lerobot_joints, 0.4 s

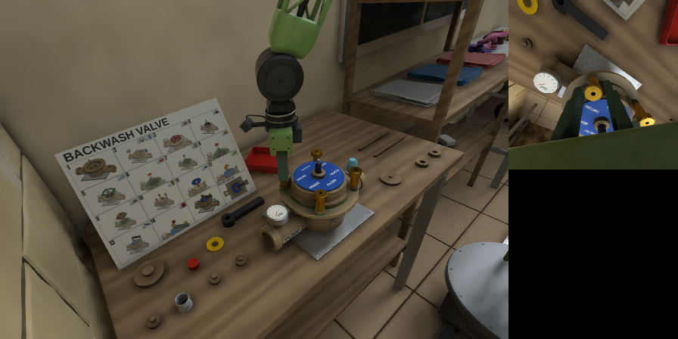R joints -3 57 100 0 24 7, 887 37 138, 0 0 -100, -7 -100 0, 34. Torso joints 861. Base. Camera 911 567 529, 7 -82 -57, -99 -1 -11
{"j1.pos": -2.6, "j2.pos": 56.6, "j3.pos": 99.9, "j4.pos": -0.2, "j5.pos": 23.5, "j6.pos": 7.0, "grip.pos": 33, "t1.pos": 860.8, "forward.pos": 0.0, "left.pos": 0.0, "turn_left.pos": 0.0}

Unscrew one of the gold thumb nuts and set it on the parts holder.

{"j1.pos": -2.6, "j2.pos": 56.6, "j3.pos": 99.8, "j4.pos": -0.2, "j5.pos": 23.6, "j6.pos": 44.9, "grip.pos": 33, "t1.pos": 860.8, "forward.pos": 0.0, "left.pos": 0.1, "turn_left.pos": 0.0}
